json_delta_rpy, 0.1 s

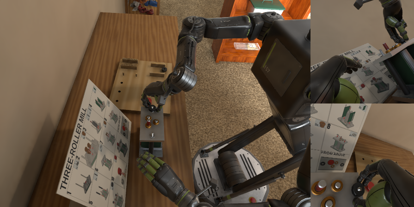R 549 -25 159, 0 0 -100, 72 -70 0, 31, tips 14 23 124, 24 69 125, 7 69 125, -10 40 63, -21 39 57. L 581 207 107, 44 -67 -60, -42 43 -80, 96, tips 15 12 123, 21 -106 124, 4 -106 125, -13 -107 122, -28 -104 102. Base. Camera 667 555 839, -14 -65 -74, -99 16 5

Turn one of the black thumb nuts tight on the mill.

{"right": {"position": {"x": 1.1, "y": 0.6, "z": -0.2}, "rotation": {"roll": 0.0, "pitch": -0.2, "yaw": 8.5}}, "left": {"position": {"x": 0.0, "y": 0.5, "z": -0.1}}}
